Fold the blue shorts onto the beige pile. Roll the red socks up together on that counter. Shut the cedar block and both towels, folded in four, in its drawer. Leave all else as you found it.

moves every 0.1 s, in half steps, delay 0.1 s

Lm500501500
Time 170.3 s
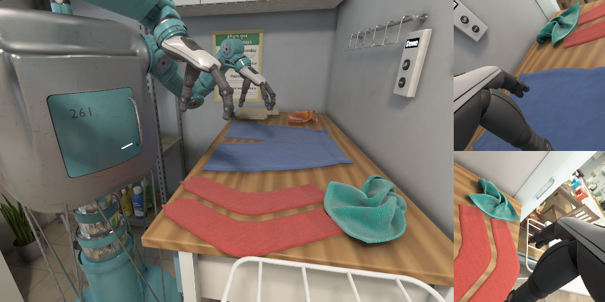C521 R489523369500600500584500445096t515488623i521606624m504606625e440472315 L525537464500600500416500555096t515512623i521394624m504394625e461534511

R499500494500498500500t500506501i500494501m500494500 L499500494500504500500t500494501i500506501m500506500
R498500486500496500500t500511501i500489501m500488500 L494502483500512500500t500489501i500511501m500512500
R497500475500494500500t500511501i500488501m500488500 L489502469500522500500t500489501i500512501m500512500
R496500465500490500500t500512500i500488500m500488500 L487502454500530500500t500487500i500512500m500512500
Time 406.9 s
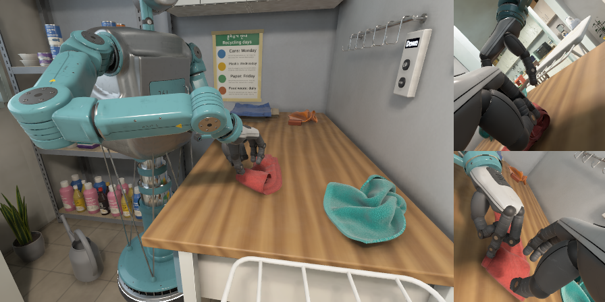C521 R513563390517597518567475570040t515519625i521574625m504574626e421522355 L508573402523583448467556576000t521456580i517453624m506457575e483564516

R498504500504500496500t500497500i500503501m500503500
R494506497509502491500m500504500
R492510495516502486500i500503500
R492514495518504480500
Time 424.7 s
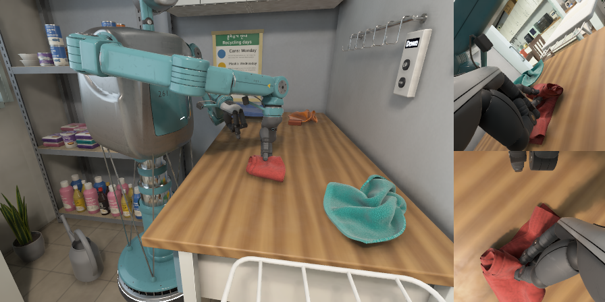C521 R530572420487568428512573567001t516534625i521551625m503549626e477508402 L510560445521591465452540578000t521456580i517453624m506457575e489562545

R502506504 L500500502
hold
hold
hold
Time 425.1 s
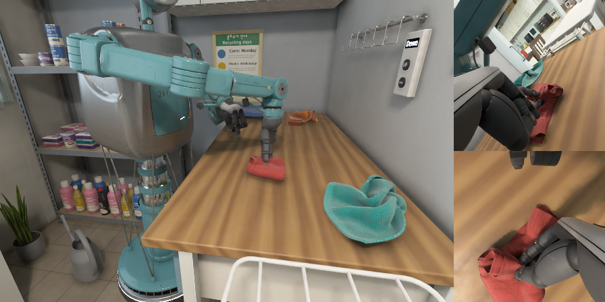C521 R530573421488569429512572568001t516534625i521551625m503549626e477509402 L510560446521591466452540578000t521456580i517453624m506457575e489562545

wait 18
R498498498t504539481m502487492
R499498494t502526489i499489494m501498496
R499498492t500501497i500513501m501513500
R499496494t499485499i500521501m500524501
R498494496t499480500i499524500m501526500
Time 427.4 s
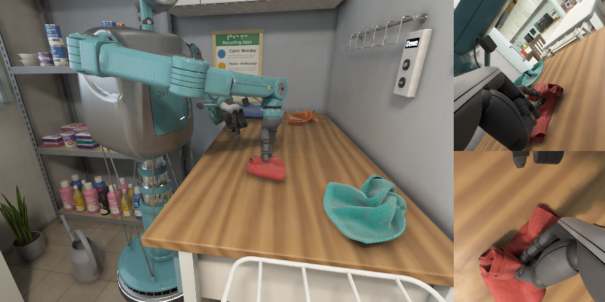C521 R530573420488569429512572568006t516536624i522557626m504556626e477509401 L510560446521591466452540578000t521456580i517453624m506457575e489562545

R500494498t500481501i499519499m500518499
R500494500502500500500t500492500i500508499m500508499
R502494502504500500500
R501494508508500499500t500501500m500502500
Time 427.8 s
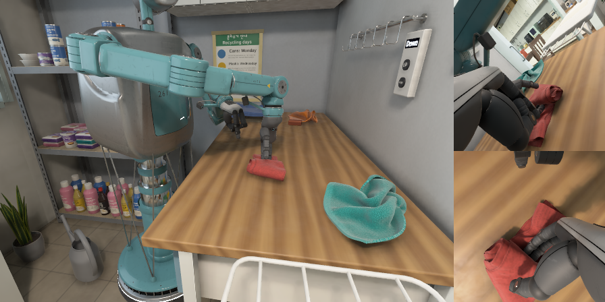C521 R530572419488570429512572569045t515516624i521577625m504577625e477508400 L510560446521591466452540578000t521456580i517453624m506457575e489562545

R503492512510502499500i500499500m500501500
R502490514510502499500m500499500
R503490512512502497500
R502486504519502496500
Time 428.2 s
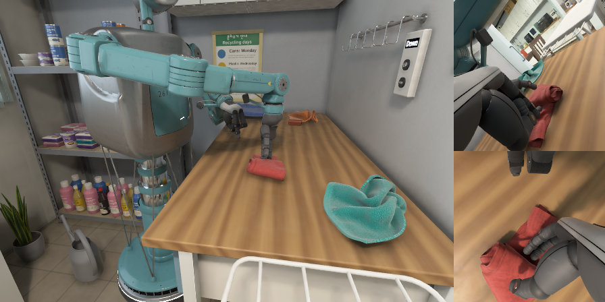C521 R530570423488576436513565575044t515517624i521576625m504577625e476508398 L510560446521591465452540578000t521456580i517453624m506457575e489562545

R500482496527504495500e484494460
R501476492531506493500
R501472490533506492500
R499474488533506492500
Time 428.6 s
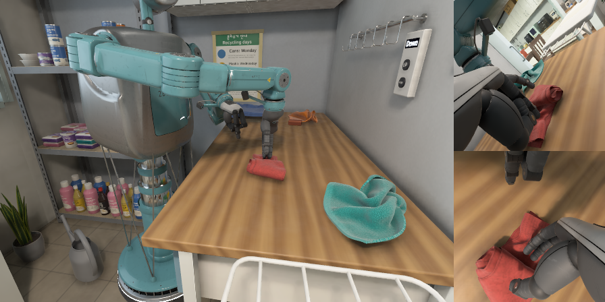C521 R531566422490587451518550585044t515517624i521576625m504576625e472507389 L510560446521591465452540578000t521456580i517453624m506457575e489562545

R498476484533506494500
R498484482533506494500
R496490481531506491500
R495494477531508489500
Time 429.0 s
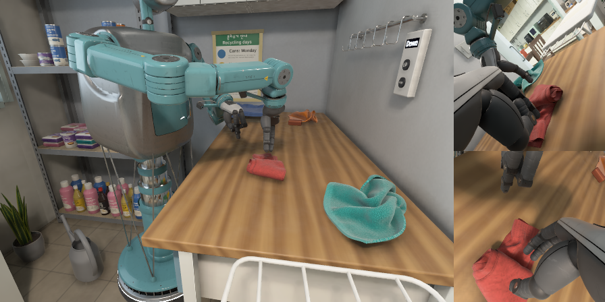C521 R530562420493596474524527593044t515517624i521576625m504576625e465511380 L510560446521591465452540578000t521456580i517453624m506457575e489562545

R493496473531510489500
R494498467531510489500
R492500463531508489500
R491500459531508489500
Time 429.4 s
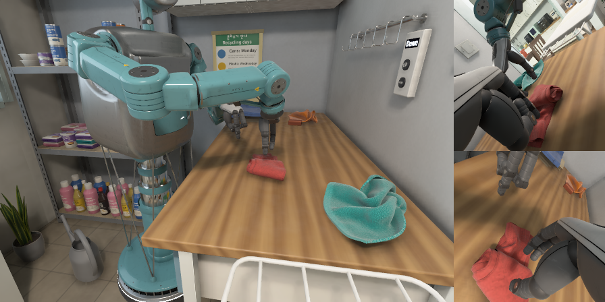C521 R529561414500600497532503595044t515517624i521576625m504576625e456517371 L510560446521591465452540578000t521456580i517453624m506457575e489562545

R489500456529508489500
R490500463525508493500
R493502473517506494500
R498502486508504497500
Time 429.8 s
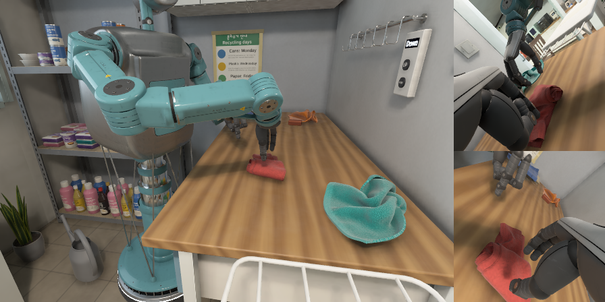C521 R528561407507598517536481591044t515517624i521576625m504576625e448522367 L510560446521591466452540578000t521456580i517453624m506457575e489562545

hold
R500500500
hold
Rt500497500i500503500m500503500
R500504498506500497500t500492500i500508500m500509500
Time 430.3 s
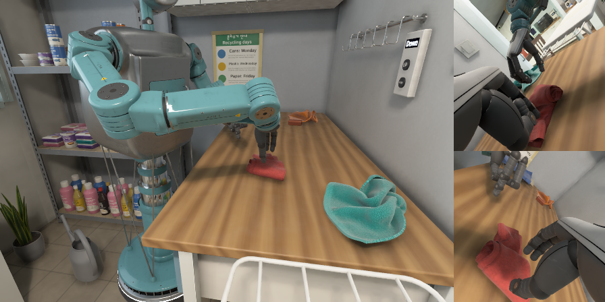C521 R527561406508598519537479590044t515517624i521577625m504577625e447522367 L510560446521591466452540578000t521456580i517453624m506457575e489562545

R500508496513500495500t500491500i500509500e492508499
R499514494519500492500i500506500
R499518492523500491500t500497500
R499520492525500489500
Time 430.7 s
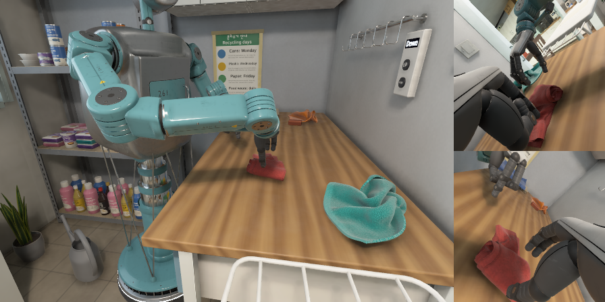C521 R528564405513594532536466587061t515509624i521585625m504585625e445526367 L510560446521591465452540578000t521456580i517453624m506457575e489562545

R501520494527500489500
R498520496527500489500
R498520496525500489500
R498520496517500492500
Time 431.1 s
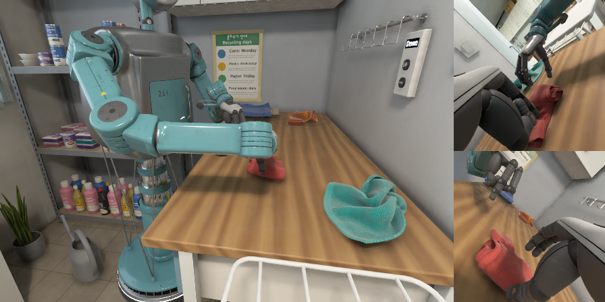C521 R528568404521583551532445577061t515508624i521585625m504585625e444532371 L510560446521591466452540578000t521456580i517453624m506457575e489562545

R500520500509500495500
R500518500
R500518500
R500514500
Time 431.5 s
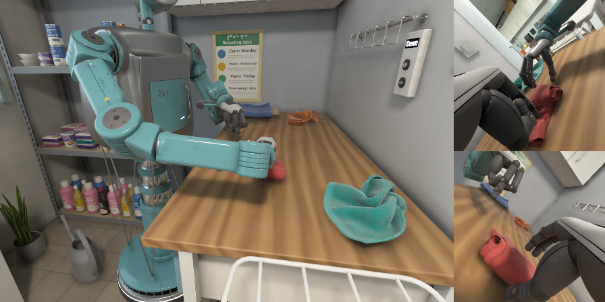C521 R528571404522582553531443576061t515508624i521585625m504585625e445534373 L510560446521591466452540578000t521456580i517453624m506457575e489562545

R500510500
R500506500
hold
hold
R502502500502500500500t500505500i500495500m500495500
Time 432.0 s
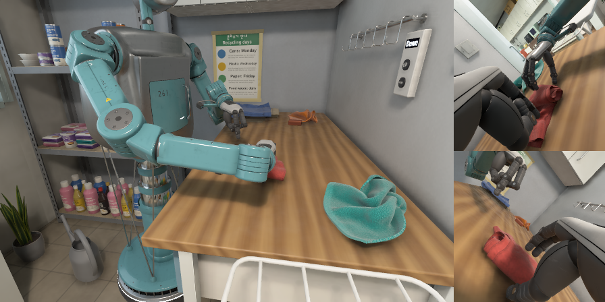C521 R528573404522582553531443576061t515509624i521585625m504585625e445535373 L510560446521591466452540578000t521456580i517453624m506457575e489562545

hold
R502504502504500498500t500505500i500495500m500495500
R500504502504500498500t500504500i500495500m500495500
R500502502504500498500t500504500i500495500m500495500
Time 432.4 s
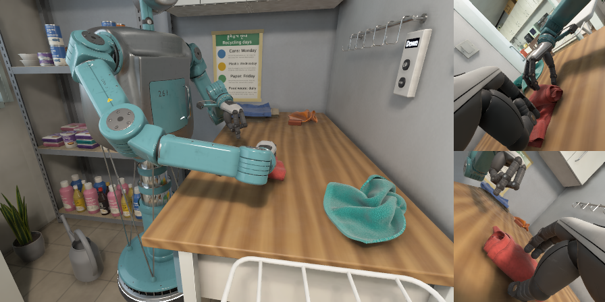C521 R528573405523581555531441575050t515514624i521579625m504579625e446535374 L510560446521591466452540578000t521456580i517453624m506457575e489562545

R502502502504500498500t500504500i500495500m500495500
R502504504504500498500t500504500i500495500m500495500
R502504502504500498500t500504500i500495500m500495500
R500504502504500498500t500504500i500495500m500495500
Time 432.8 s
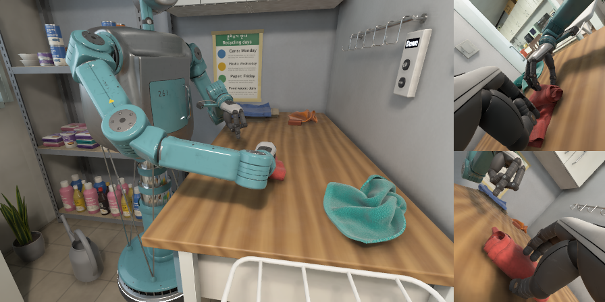C521 R528574405523579557530438573039t515519624i521573625m504573625e447536376 L510560446521591466452540578000t521456580i517453624m506457575e489562545

R500504502504500498500t500504500i500495500m500495500
R502504502504500498500t500504500i500495500m500495500
R502502502504500498500t500504500i500495500m500495500
R502502502504500498500t500504500i500495500m500495500
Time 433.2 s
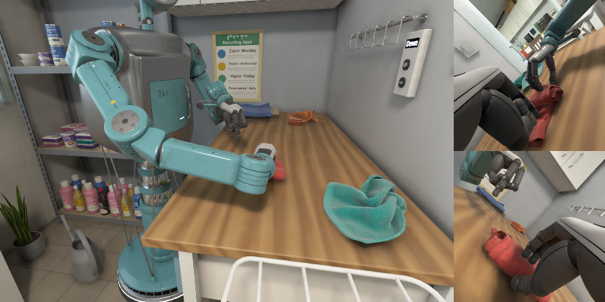C521 R528574406524577560529436571029t515523625i521567625m504567625e448536377 L510560446521591466452540578000t521456580i517453624m506457575e489562545

R500504502504500498500t500505500i500495500m500495500
R502504502504500498500t500505500i500495500m500495500
R502504502504500498500t500505500i500495500m500495500
R502502502504500498500t500505500i500494500m500495500
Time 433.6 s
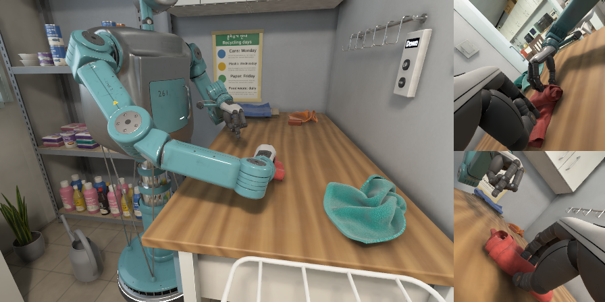C521 R529575406525574562529433569018t515528625i521562626m504561625e449537378 L510560446521591466452540578000t521456580i517453624m506457575e489562545

R500504502504500498500t500505500i500494500m500495500
R500504502504500498500t500506500i500494500m500494500
R502504502504500498500t500506500i500493500m500494500
R502504502504500498500t500507499i500492499m500494499
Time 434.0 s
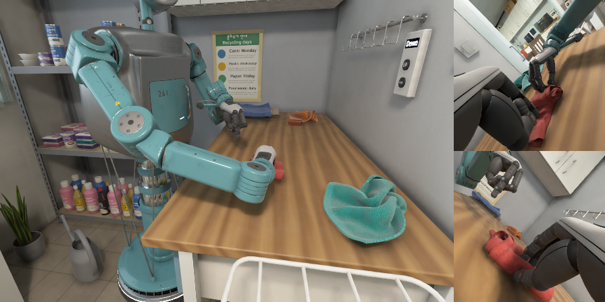C521 R529575407526572564528431566010t515531625i521557627m504557626e450537380 L510560446521591466452540578000t521456580i517453624m506457575e489562545

R502504504t500506499i500491498m500493499
R502506504502500498500t500503499i500493498m500492499
R502508502504500498500i499495499m500495499
R500508502t502518495i498487495m501493496
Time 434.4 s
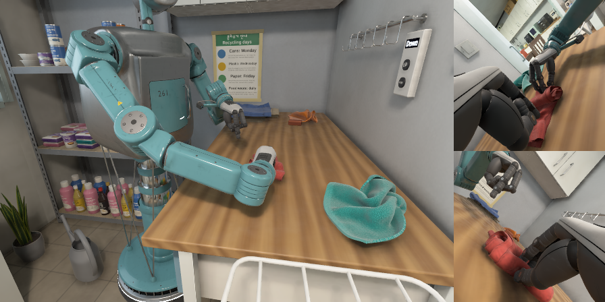C521 R529575407527569567527428564008t515531625i522555627m504553627e451537381 L510560446521591465452540578000t521456580i517453624m506457575e489562545

R500508504502500500500t503531488i497478490m501489493
Rt505541481i497472486m501486491
hold
hold
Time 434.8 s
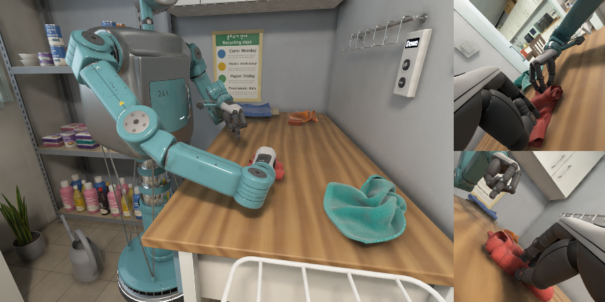C521 R529576408527569567526427564004t514533625i522554626m501552626e451537381 L510560446521591466452540578000t521456580i517453624m506457575e489562545

Ri496472486
Rm504486493
Rt505540481i496471486
Rt505540480
Rm501485492
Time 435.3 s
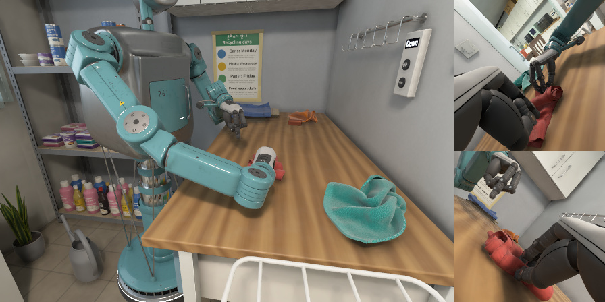C521 R529576408528569567526427563004t515533625i522552626m505553626e451537381 L510560446521591466452540578000t521456580i517453624m506457575e489562545

Rt505541480
hold
Ri496472486m503485492
R500506500
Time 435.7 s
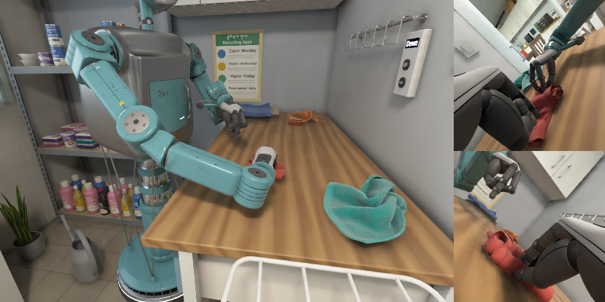C521 R529576408527569567526427563004t514533625i522552626m502552626e451537381 L510560446521591466452540578000t521456580i517453624m506457575e489562545

R500504500494498503500
R500500500485496506500
R499496494477496509500
R497494488473496511500
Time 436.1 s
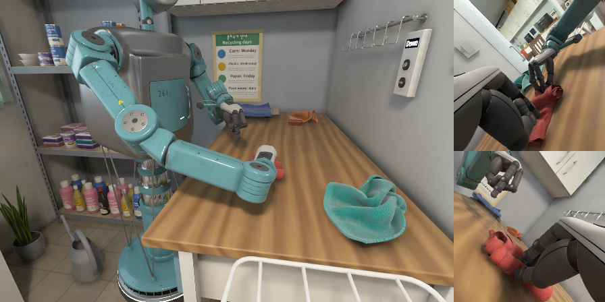C521 R529575407523575561528434570004t515533625i522552626m506552626e450536379 L510560446521591465452540578000t521456580i517453624m506457575e489562545

R497494477473496509500e495474471
R496494467477496507500
R493494453481494506500
R491494441483494506500
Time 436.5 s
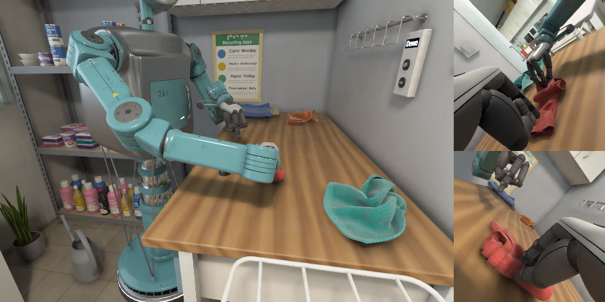C521 R528574400517586548528449581004t515532626i522551626m506552626e451530375 L510560446521591466452540578000t521456580i517453624m506457575e489562545

R489492434485494506500
R491492439485494506500
R493492455483494506500
R495492471481494506500
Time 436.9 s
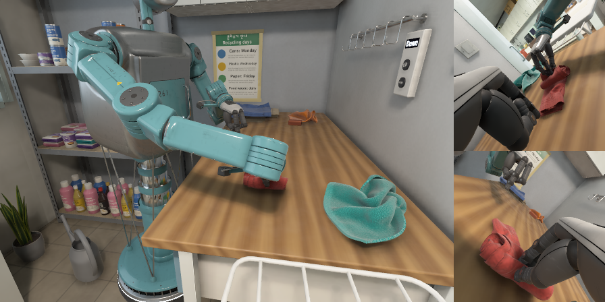C521 R526572387512591539527459587004t515532626i521551626m506552626e456523374 L510560446521591466452540578000t521456580i517453624m506457575e489562545

R499490490477494505500
R503486506471494507500
R506484521469494509500
R505484527469496509500
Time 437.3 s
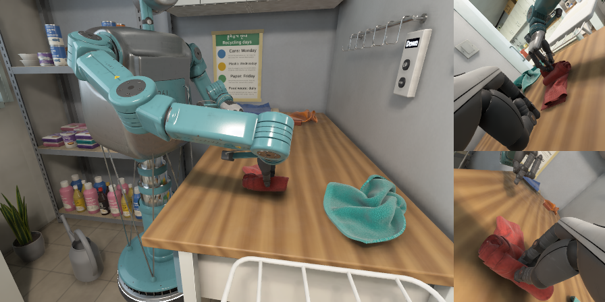C521 R526570387505598521524479595004t515532626i521550626m506552626e454520371 L510560446521591465452540578000t521456580i517453624m506457575e489562545

R505484529467496508500e499476488
R505486531467494508500
R507488531469494509500
R507492531469494507500
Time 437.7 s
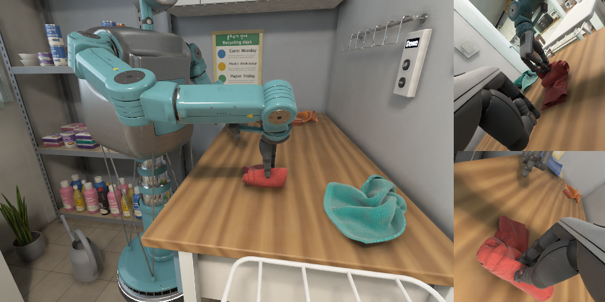C521 R527567392499600497521503598004t515532626i521550626m506551626e456515370 L510560446521591466452540578000t521456580i517453624m506457575e489562545

R504494533469494507500
R504494535467494506500
R506496535467494506500
R506496535467494506500
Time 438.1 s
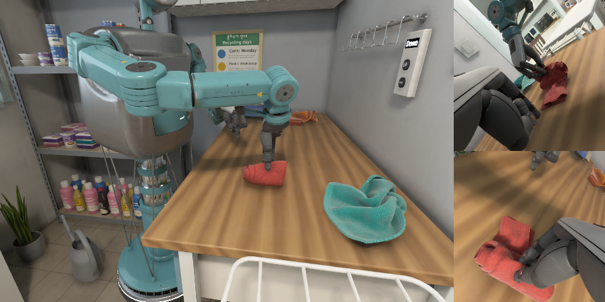C521 R528566399495596473516528595004t515532626i521550625m506551626e460511374 L510560446521591466452540578000t521456580i517453624m506457575e488562545

R504498533467494506500t505543479
R504502533469494505500
R502506532469492505500
R502508532467492504500
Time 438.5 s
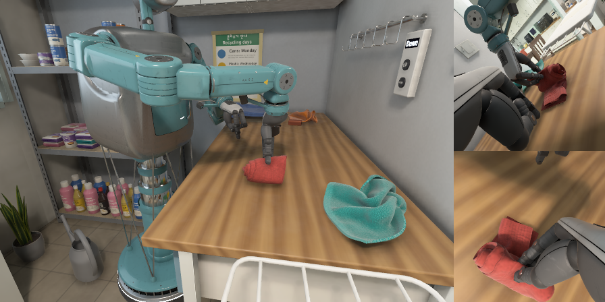C521 R528566405494587451511550586004t515531626i521549625m506551626e467508381 L510560446521591466452540578000t521456580i517453624m506457575e489562545

R502510532467492504500
R503512530470492503500e529488544
R501512524473494503500
R502508516482496502500
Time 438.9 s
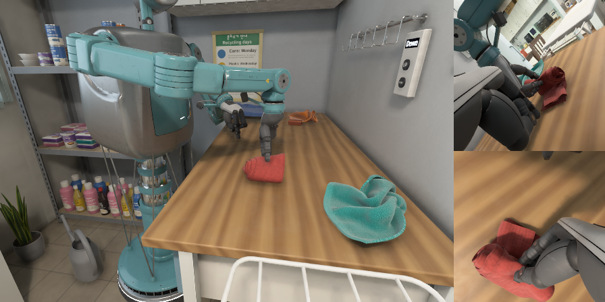C521 R529568410495573432505568573003t515531626i521549625m506551626e473506390 L510560446521591466452540578000t521456580i517453624m506457575e489562545

R501506510490498501500
hold
hold
hold
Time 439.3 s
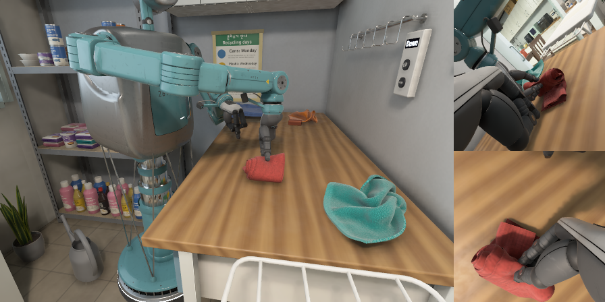C521 R529568411495570429504571570003t515531626i521549625m506551625e474507392 L510560446521591465452540578000t521456580i517453624m506457575e489562545

hold
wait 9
R500500504498498500500
R499500510
R500500518496496502500
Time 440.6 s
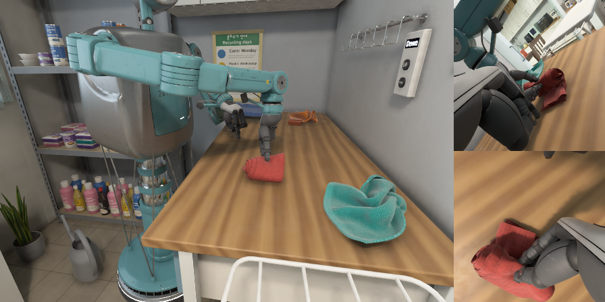C521 R529568412496570429504571570003t515531626i521549625m506551625e474507393 L510560446521591466452540578000t521456580i517453624m506457575e489562545

R502502520492496501500
R502502522492496501500
R500500522494496499500
R500502522494494499500
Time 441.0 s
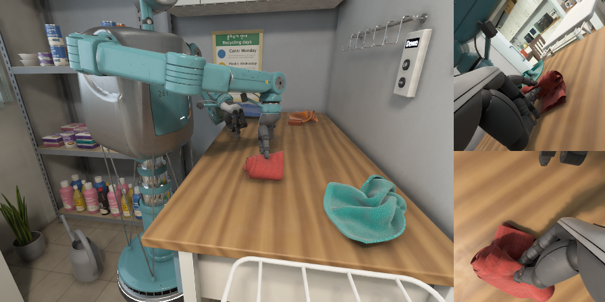C521 R529568417498566425502575566003t515531626i521549625m506551625e476507397 L510560446521591466452540578000t521456580i517453624m506457575e489562545

R500502520
R500506520500496502500
R498508518502496500500
R498510518502496500500
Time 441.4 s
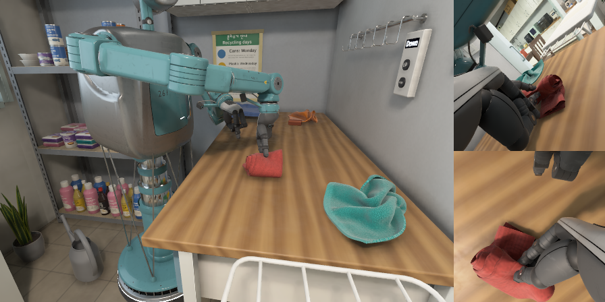C521 R529570421500566425499575566003t515531626i521549625m506551625e477507400 L510560446521591466452540578000t521456580i517453624m506457575e489562545

R498512516504496500500
R500512514
R499508510
hold
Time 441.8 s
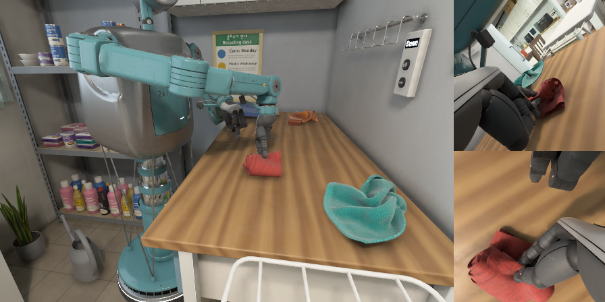C521 R529572424501567426498574567003t515531626i521549625m506551625e477509401 L510560446521591466452540578000t521456580i517453624m506457575e489562545

R500502500
hold
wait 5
R500502504
R499502508
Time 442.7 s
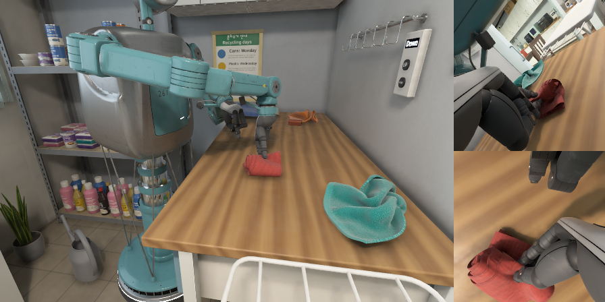C521 R529572424501567426498574567003t515531626i521549625m506551625e477509402 L510560446521591466452540578000t521456580i517453624m506457575e489562545

R501504510
R501504510
hold
hold
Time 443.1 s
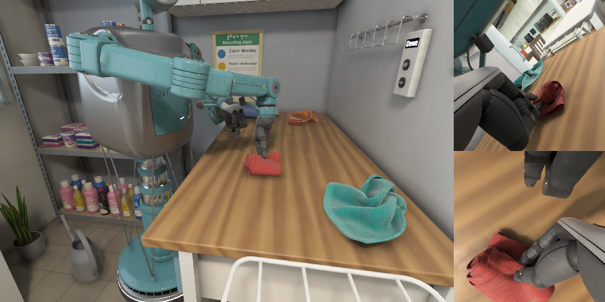C521 R529573426501567426498574567003t515531626i521549625m506551625e477510403 L510560446521591466452540578000t521456580i517453624m506457575e489562545

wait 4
R500498498t504539482i497480489m499491494
R498498496t502518493i499499498m499506499
R499498494t500492499i500522501m498522501
R501496492t500481499i500525500m499525500
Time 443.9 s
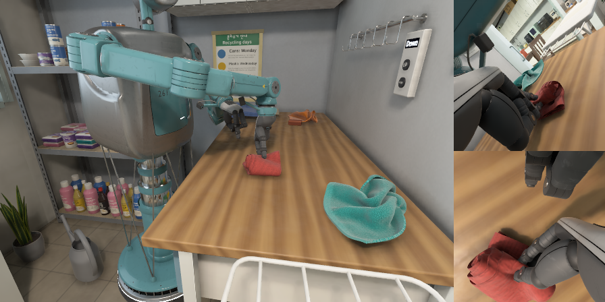C521 R529573425501567426498574567008t515534624i521556626m505559625e477509402 L510560446521591466452540578000t521456580i517453624m506457575e489562545

R501494494t500477499i499523498m499522499
R500494496t500484499i500516498m500512499
R500496498t500495500i500507500m500505500
R500496500
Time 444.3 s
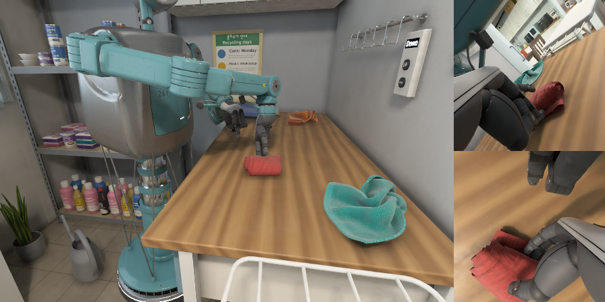C521 R529571424502567426498574567052t515512624i521580625m504580625e477509402 L510560446521591466452540578000t521456580i517453624m506457575e489562545

R500494502504500498500t500502501
R499492506508502499500
R499492512508502499500t500501500
R500492518508502499500
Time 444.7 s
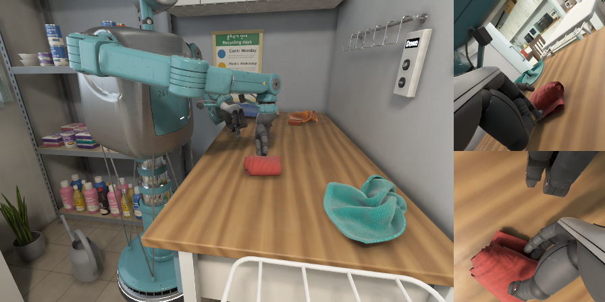C521 R529570425501570429499571570051t515514625i521580626m504580625e477508400 L510560446521591466452540578000t521456580i517453624m506457575e489562545

R500492516510504501500
R501490512510504501500
R501486506516506498500
R502482500525508497500
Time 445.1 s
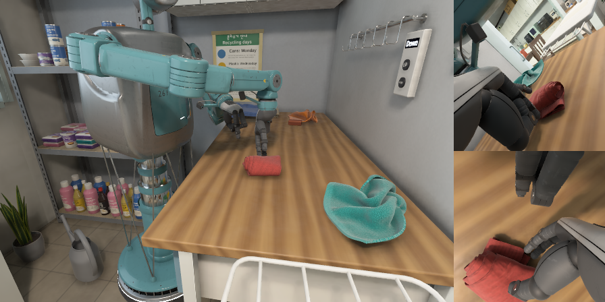C521 R529568429499576435502565576051t515514625i521580626m504580625e476508399 L510560446521591465452540578000t521456580i517453624m506457575e489562545

R505480492530510497500
R509476491532510498500
R511474491532510498500e486496466
R511472493532510498500
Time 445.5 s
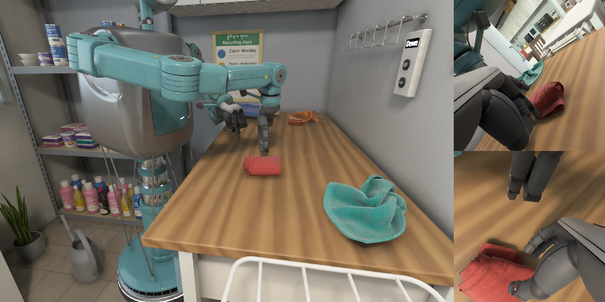C521 R530563428497589454509546589051t515514625i521580626m504580625e473508391 L510561446521591466452540578000t521456580i517453624m506457575e489562545

R511474491531512495500
R509480489529514495500
R508484485527516493500
R506486483527518493500
